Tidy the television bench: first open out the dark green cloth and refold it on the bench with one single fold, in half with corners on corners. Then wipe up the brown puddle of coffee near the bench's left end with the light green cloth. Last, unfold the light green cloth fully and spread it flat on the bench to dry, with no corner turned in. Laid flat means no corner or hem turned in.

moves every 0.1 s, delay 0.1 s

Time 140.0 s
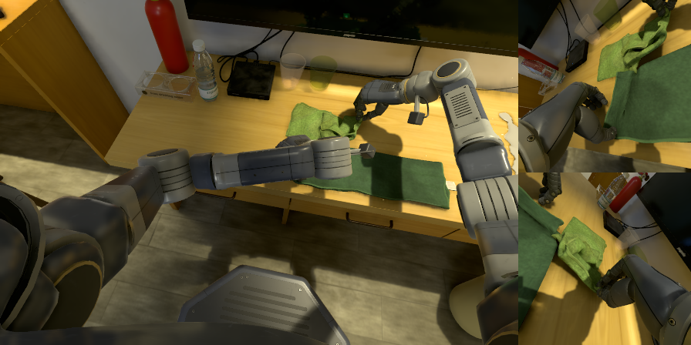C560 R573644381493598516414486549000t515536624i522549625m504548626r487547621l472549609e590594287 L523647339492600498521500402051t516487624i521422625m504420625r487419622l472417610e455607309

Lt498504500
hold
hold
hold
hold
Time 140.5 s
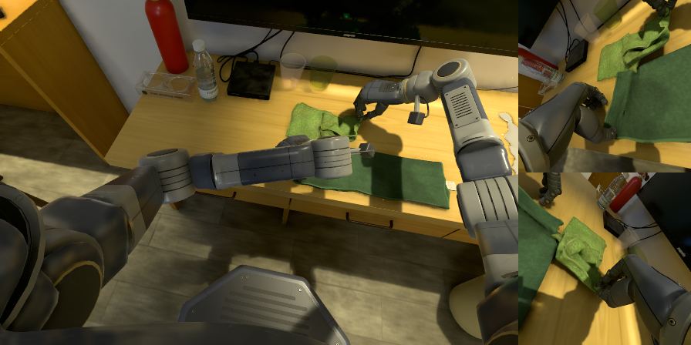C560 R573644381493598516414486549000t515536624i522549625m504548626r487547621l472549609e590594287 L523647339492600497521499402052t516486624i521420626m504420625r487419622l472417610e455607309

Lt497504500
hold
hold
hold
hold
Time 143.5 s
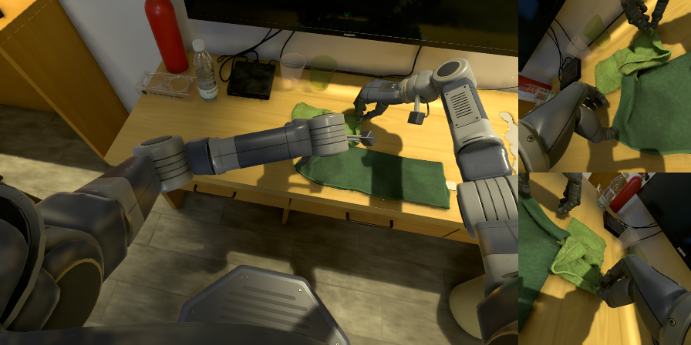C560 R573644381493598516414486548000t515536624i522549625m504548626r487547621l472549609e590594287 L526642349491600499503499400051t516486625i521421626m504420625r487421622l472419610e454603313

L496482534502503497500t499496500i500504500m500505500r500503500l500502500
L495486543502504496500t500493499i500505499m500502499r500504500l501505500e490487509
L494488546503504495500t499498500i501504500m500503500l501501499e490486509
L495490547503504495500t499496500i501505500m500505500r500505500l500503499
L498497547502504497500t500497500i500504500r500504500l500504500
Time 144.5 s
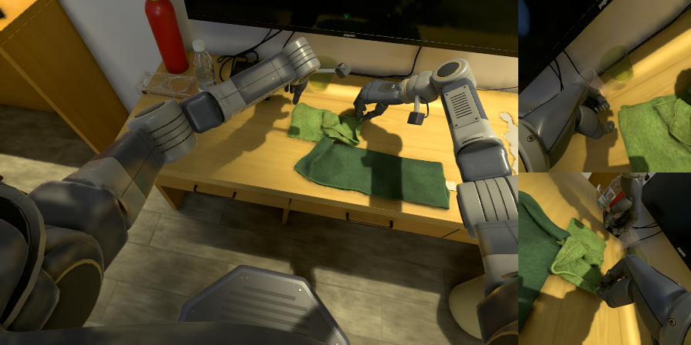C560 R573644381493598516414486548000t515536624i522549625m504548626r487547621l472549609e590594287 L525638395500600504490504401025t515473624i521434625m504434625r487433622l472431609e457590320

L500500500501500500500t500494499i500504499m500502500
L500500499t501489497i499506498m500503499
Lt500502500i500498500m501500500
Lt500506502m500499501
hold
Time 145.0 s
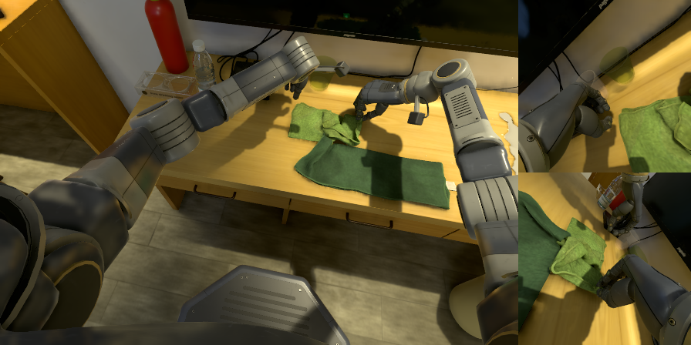C560 R573644381493598516414486548000t515536624i522549625m504548626r487547621l472549609e590594287 L525638396500600505489505401016t515467623i521437624m504435625r487433622l473432609e458590321

R501500500499499500500
R504502501498499500500 Lt500501500
R505503502497500499500 L500498497500501500500t500502500i500499501m500498500r500499500l500498500
R505502502496500499500 L499497492500503500500e493500501
R503501501497500500500t503527487i497483492m500492495r500501500l500502501 L499497489499505500500t500503500i500498500m500497500r500497500l500497500
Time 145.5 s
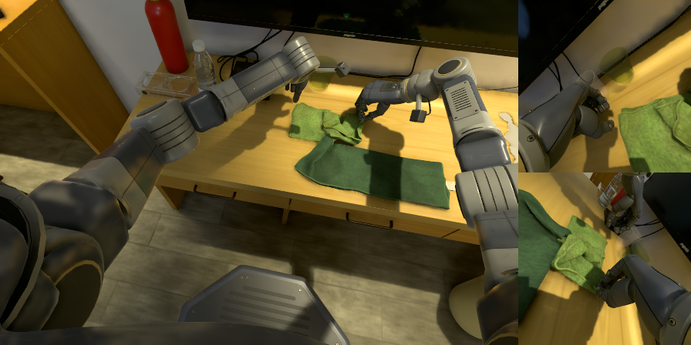C560 R575646381494599512413489548000t515536624i522549625m504548626r487547621l472549609e588591290 L525637395500600505488505401025t515473625i521433626m504433626r487433622l473431609e457590321

Rt501514495i498496498m500502498r500508501l499507501 L499497489499505500500
R504500498t500498500i499511500m500513500r500513501l500516501 L500497489499505500500t500503500i500497500m500497500r500497500l500497500
R512499498t500491501i500515500m500516500r500515500l501513500 L499496489499505500500l500498500
R516497499t501488501i500513499m501514500l501510499 L499496489500506500500t500503500i500497500m500497500r500497500l500497500
R515494498t500492501r500506500l501506499 L499497490500505500500r500498500
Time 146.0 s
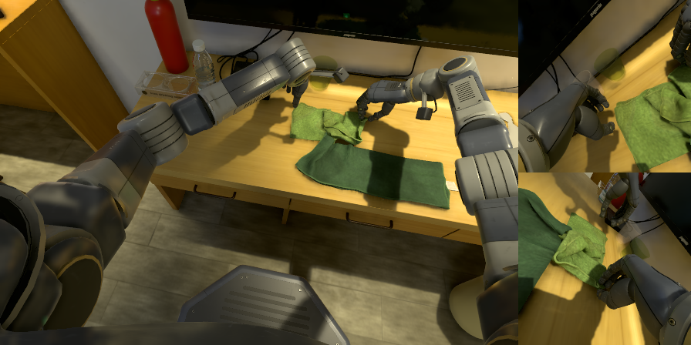C560 R579646382494599510413489549015t515532624i521562626m503562625r487562622l472564610e586586294 L525636389500600503478503402032t515476625i521430626m504430626r487429622l472427609e452591320

R512490497499503499500t500496500i500504500m501504500r500505500l500506500 L499497491499505500500t500503500i500497500m500497500r500497500l500497500
R507485497498509498500t500496500i500504500m500504500r500506500l500506500 L500498492499504500500
R502482496497513498500 L500499493500503500500l500499500
R498483494497515499500t500496500i500503500m500504500r500504500l500504500 L500499492500504500500t500502500i500498500m500498500r500498500l500498500
R492487492498519499500t500497500i500503500m500503500r500503500l500503500 L500499492499505500500t500502500
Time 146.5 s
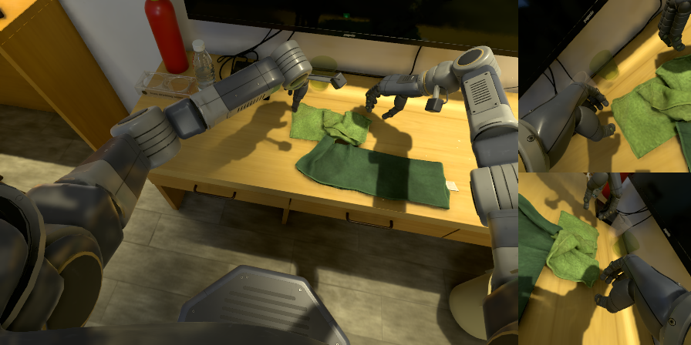C560 R583639381497600508421493561031t515524624i521570625m504570625r487570622l472572609e592587290 L525635385501600503470503405038t515480625i521427626m504426626r487426622l472424609e449593319

R486491490498523500500e514522473 L500500491499505500500l500499500
R480494488498525501500t500496500i500504500m500504500r500504500l500504500 L500501490499505500500t500503500i500497500m500498500r500498500l500498500
R477497487498527500500t500498500i500502500m500502500r500502500l500502500 L500501489499506500500t500502500i500498500r500499500l500499500
R476498486498528500500t500495500i500505500m500505500r500505500l500505500 L501501489499507501500t500503500i500497500m500497500r500497500l500497500
R476498486498528501500t500498500i500502500m500502500r500502500l500502500 L500501489499507501500m500499500r500498500l500498500
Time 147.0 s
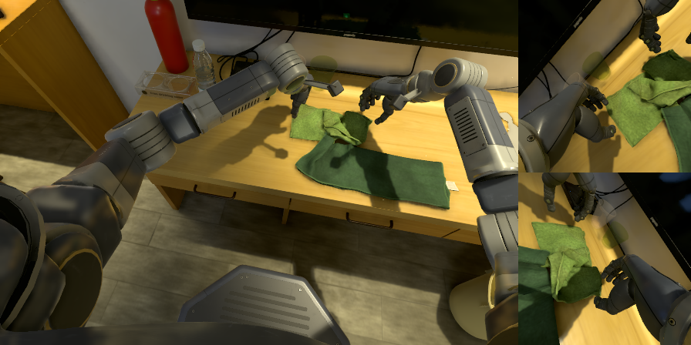C560 R575636375501600504457496590040t515520624i521574625m504574625r487575622l472577609e598599276 L526636380500600501460501408045t515483625i521423626m504423626r487423622l472421609e446595318

R476499487498528501500t500494500i500505500m500505500r500505500l500505500 L500501489499506500500t500504500i500497500m500497500r500496500l500496500e494500500
R477499487498528500500 L500501490499506500500
R485499491498519500500 L500499494
L500500497
hold
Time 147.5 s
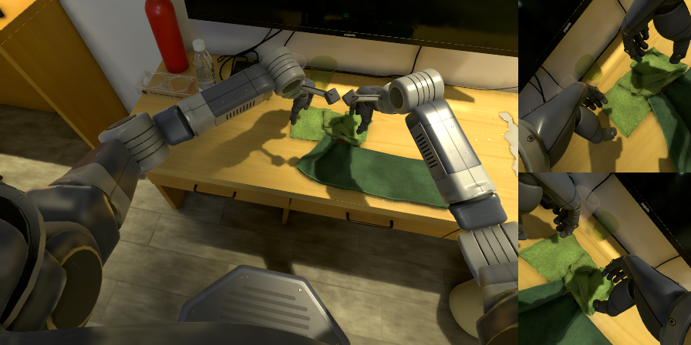C560 R565636369501600501498499600051t514514624i521580625m504580625r487580622l472583609e594606272 L526636375500600500452499413052t514487625i521420626m504420626r487419622l472417609e443595318

L500499499500501500500
hold
R499499499
R500500499500501500500 L500500500
R505508499500506500500 L501508500
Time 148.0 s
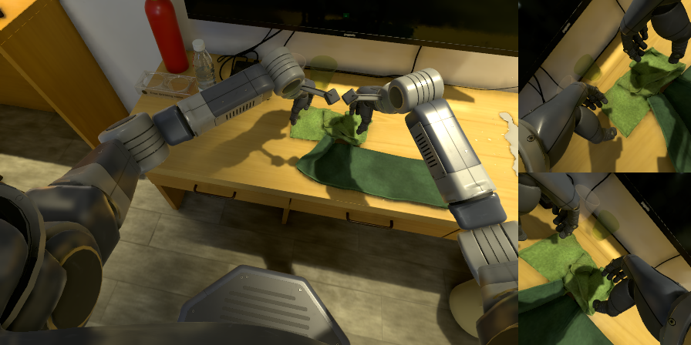C560 R565636369501600500498500600052t514513624i521580625m504580625r487580622l472583609e594606272 L526636375499600499451499413052t514487625i521420626m504420626r487419622l472417609e443595318

R511518499500512500500 L502517499500499499500
R511521498500510500500 L502520499
R507518498500505500500 L501518499
R503515499e499502496 L500516499501500500500
R500514500 L499514499
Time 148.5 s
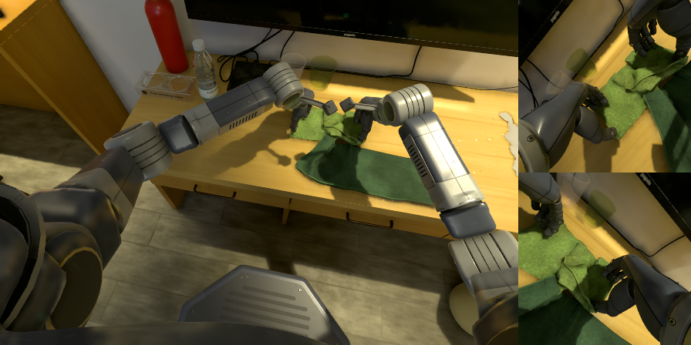C560 R569645368500600500512500599052t514513624i521580625m504580625r487581622l472583609e592610270 L527645375500600499452500413052t514487625i521420626m504420626r487419622l472417609e444599316

R501509499 L496509499500501500500
R500503498 L491505499500503500500
R501503498 L487505500500503500500
R501503498 L485505500500503501500t499501500
R501503497t500499500 L485505500499504501500
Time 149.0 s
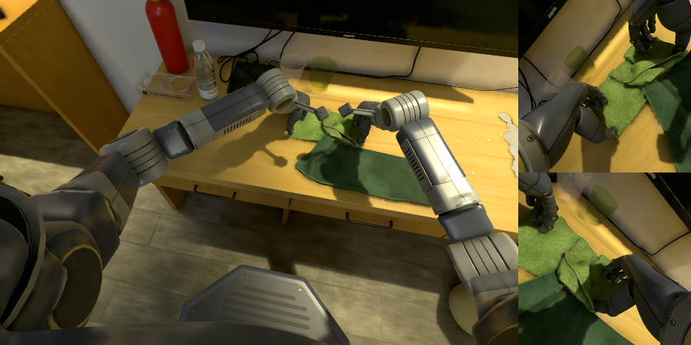C560 R569648368500600500512500599051t515514624i521580625m504580625r487581622l472583609e592611269 L524647376501600500448501415051t516486624i521420626m504419626r487419622l472417609e442601315

L486505500499504500500i499499500m500500499
R501503497m499501500 L486505500500503500500
R501503497 L486505500500503501500t497503500
R501503496t499498501 L485505500500504501500e488500498
Rt499497501m500500501 L485505499500504501500t496504500i500501499
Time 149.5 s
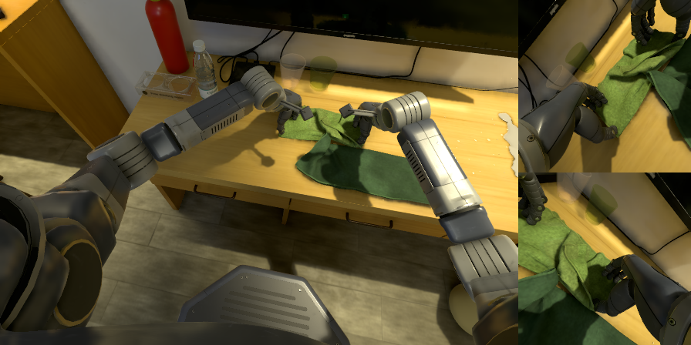C560 R570648368500600501512499599051t516515624i521580625m504581625r487581622l472583609e592611268 L518647376501600500442501418051t517485624i521419626m504419625r487419622l472417609e437602313

L489505499t495504500
Lm500501501
Rt499496500 Lt495505500
Li500500501
Lt495505501
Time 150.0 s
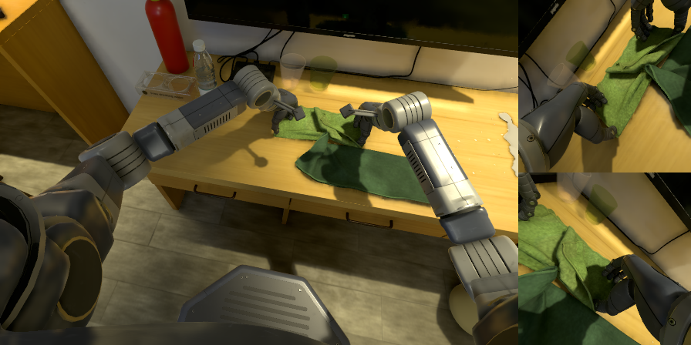C560 R570647367500600500512499599052t515514625i521580625m504581626r487581622l472583609e592611268 L516647376501600500440501420051t516485624i521420625m504419625r487419622l472417609e434601313

Rt499497500
R499504498 L494505499t495505500
R497504499 L491506498
R496503499m501500500 L489506497
R495503499 L488506497t496506500m500502500
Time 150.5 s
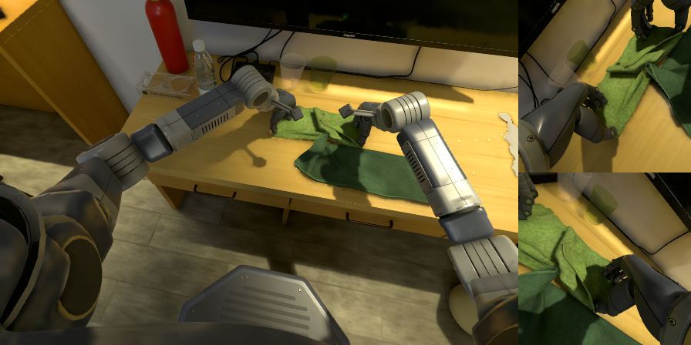C560 R569647368500600501512499599053t514513625i521580625m504580626r487581622l472583609e592611268 L514647376501600500440501420051t515486624i521420626m504419625r487419622l472417609e433602312

R495503499 L489506497
R495503499 L489506497
R495503500t501500500 L488506497t496507500
R496503500m499501500 L489506497
R497503499 L491505498
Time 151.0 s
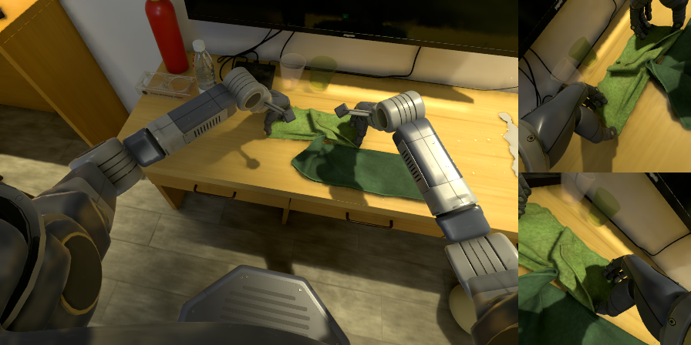C560 R567647368500600500512500599054t514511624i521580625m505580625r487581622l472583609e591611269 L510647375501600501440501420051t515486624i521420626m504420625r487419622l472417609e429603310

Rt501501500
hold
Rt502502500 Lt498506500i501500500
Lt502499500
Ri500501500 Lt503495500
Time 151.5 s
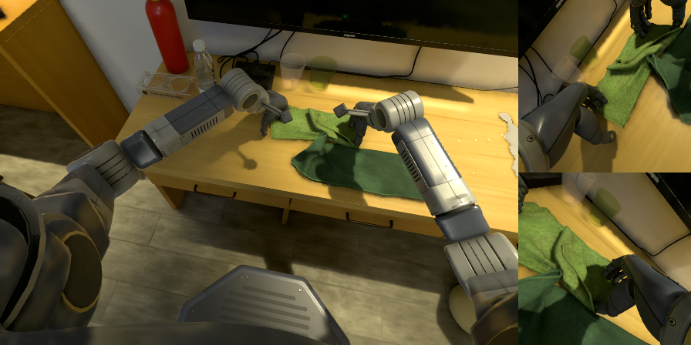C560 R567647368501600500512500599053t514512624i521580625m504580625r487581622l472583609e591611269 L509647375501600501440501420058t511492625i521419626m505420625r487419622l472417609e428604309

Rt502502500 Lt503495500
Lm499501501
R499501500t502502500m500501500 L501503498
R500499500t502502500 L503501497
R500494499t502502500 L504496497
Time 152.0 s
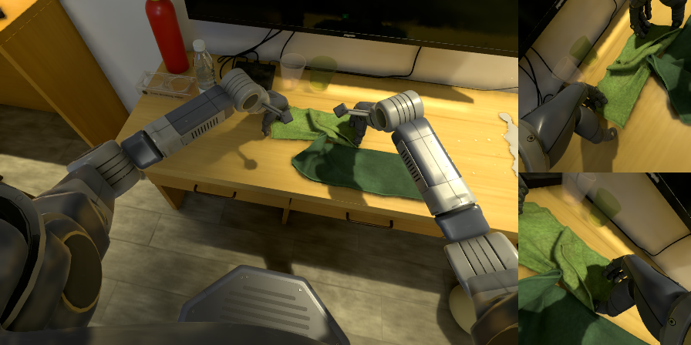C560 R566647368501600500512500599053t515513624i521581625m504580625r487581622l472583609e591611269 L509647374501600501440501420052t515487625i521420626m504420625r487419622l472417609e428604309

R500488499t501502500 L504489497i500500499
R499481499t499500500 L502482498
R500478498t499498500r500501500l500501500 L500478499m500499500
R503480493 L501479494500501500500i500499501e497490506
R508484485500501500500t499496500i500503500m500503500r500504500l500503500 L502482487500502500500m500498499r500499500l500499500
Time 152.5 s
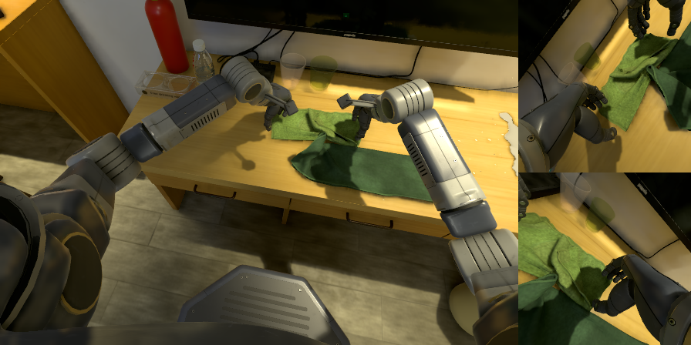C560 R567639367500600500512500599053t516513624i521581625m504581625r487581622l472583609e592609270 L511639373500600500440500420052t515487625i521420625m504420626r487419622l472417609e429601311

R514490475500502500500t499496500i500504500e509506480 L503487479501504501500t500501500
R518496466500502500500i500503500l500503500e508511470 L504492471502506502500i500499500m500498500r500499500l500499500
R521499461500503500500t500495500i500504500m500504500r500504500l500504500e503515464 L504494467502506502500
R522500459500503500500t500497500i500502500m500503500r500503500e499516462 L505494466501506502500t500502500i500498500r500498500l500499500
R522500459500502500500t500494500i500505500m500506500r500506500l501504499 L505495466501506503500
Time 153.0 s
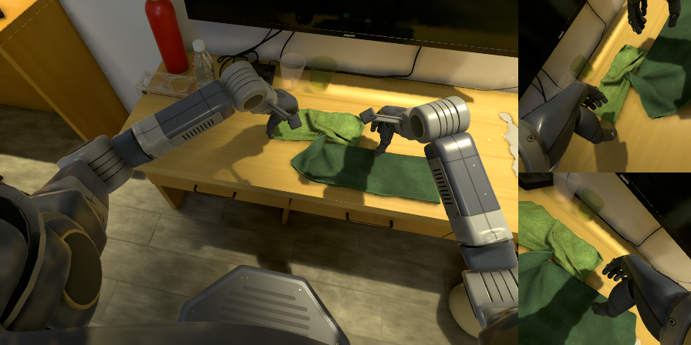C560 R576636350500600501517499599063t515508624i521586625m504586625r487586622l472589609e595614257 L513634359498600503433501426055t514488624i521418626m503418626r487418622l472416609e426601309

R521500461499502500500 L505495467501506502500
R514500475499502500500 L503497478501504501500
R504500490
Ri500501500
hold
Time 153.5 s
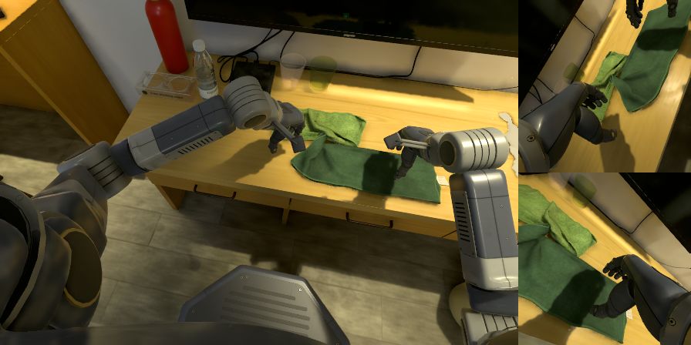C560 R583636337500600501519499598072t515503624i521590625m504590625r487591622l473592608e592620242 L514632348495600505428500431057t514489624i521417626m503418626r487416622l472415609e425603308

hold
hold
R491497511501491500500t500506500i500495500m500495500r501495500l500496501 L501500509500499499500t501499500m501501500r500503500l500503500
R481495522501482500500t500510500i500491500m500491500r501491500l500491501 L502501519t501492499i499504499m501503499r500506500l500506500
R478494525501479500500t500505500i500498500m500499500r500494500l500495501 L503502523500499499500t500497500i500503500m500504500r500503500l500503500
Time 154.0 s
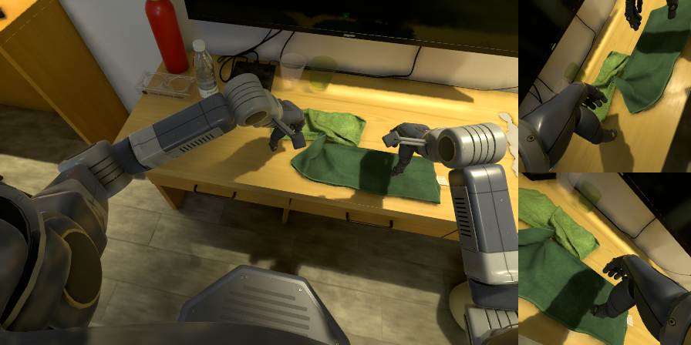C560 R580635341500600501510499599067t515506624i521588625m504588625r488588622l473589609e593619244 L515632351496600505429501430056t515489624i521417626m504418626r487418622l472417609e425603308

R477493525501479500500t501513500i500494500m500497500r500494500l500496500 L502502524500499498500t500495500i500505500m500505500r500505500l500505500e504493507
R477493525502479500500t500506500i500493500m500493500r500495500l500496500 L502502523t500496500i500505500m500505500r500505500l500505500
R478494525502479500500t500510500i500488500m500488500r500492500l500493500 L502502523500499499500t500496500i500505500m500505500r500505500l500505500
R478495525502479500500t500508500i500489500m500488500r500489500l500490500 L503501522499499498500t500496500i500505500m500505500r500506500l501504500
R478496525502479500500t500504500i500498500m500499500r500494500l500495500 L503502522500499498500t500496500i500505500m500505500r500506500l501505500
